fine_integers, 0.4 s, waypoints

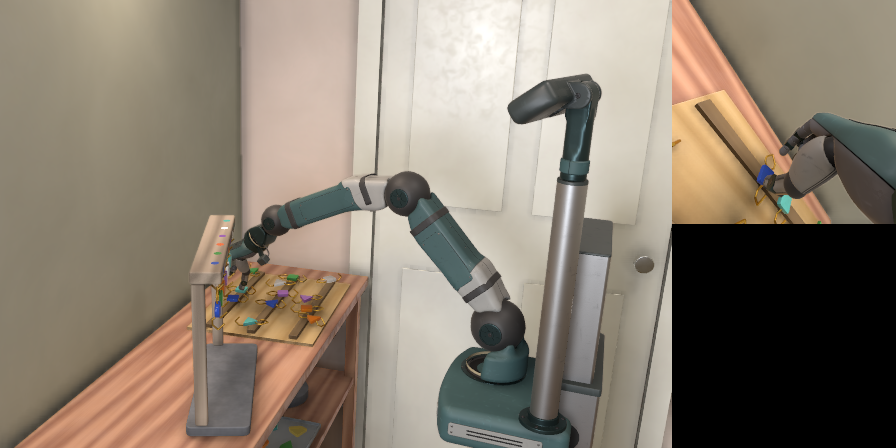R 751 -102 75, 12 -25 -96, 98 16 8, 21, tips 16 22 125, 15 73 126, 7 43 74. Base. Camera -97 1491 798, 32 -90 -30, -94 -34 3
75067,-10190,7546,18787,21846,-1631,2133,1561,2165,12481,1539,7272,12554,661,4324,7388,0,0,0

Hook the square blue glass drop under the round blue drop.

75988,-11971,3511,18808,22024,-2196,2124,1558,2235,12434,1538,7276,12552,660,4337,7330,4,0,0
